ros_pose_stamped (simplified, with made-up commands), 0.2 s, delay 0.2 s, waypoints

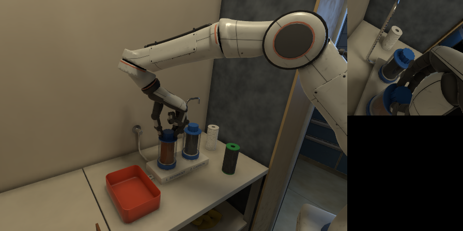R 660 -68 990, 0 1 -100, -53 -85 0, 33, tips 27 38 176, 35 92 177, 7 92 177, -14 58 83, -30 58 75. Base. Camera 271 488 1326, 51 -78 -37, -82 -57 6
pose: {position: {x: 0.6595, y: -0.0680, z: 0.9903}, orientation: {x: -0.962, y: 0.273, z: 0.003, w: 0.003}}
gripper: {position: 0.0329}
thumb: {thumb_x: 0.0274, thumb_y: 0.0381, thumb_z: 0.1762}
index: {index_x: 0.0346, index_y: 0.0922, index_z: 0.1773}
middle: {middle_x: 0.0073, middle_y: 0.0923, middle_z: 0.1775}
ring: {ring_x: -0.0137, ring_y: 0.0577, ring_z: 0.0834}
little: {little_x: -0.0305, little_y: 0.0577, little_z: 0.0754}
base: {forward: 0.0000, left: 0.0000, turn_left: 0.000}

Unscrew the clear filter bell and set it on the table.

pose: {position: {x: 0.6594, y: -0.0699, z: 0.9900}, orientation: {x: -0.995, y: -0.104, z: 0.001, w: 0.003}}
gripper: {position: 0.0179}
thumb: {thumb_x: 0.0237, thumb_y: 0.0810, thumb_z: 0.1593}
index: {index_x: 0.0309, index_y: 0.0724, index_z: 0.1712}
middle: {middle_x: 0.0075, middle_y: 0.0718, middle_z: 0.1687}
ring: {ring_x: -0.0147, ring_y: 0.0603, ring_z: 0.0795}
little: {little_x: -0.0305, little_y: 0.0593, little_z: 0.0718}
base: {forward: -0.0003, left: -0.0005, turn_left: 0.000}
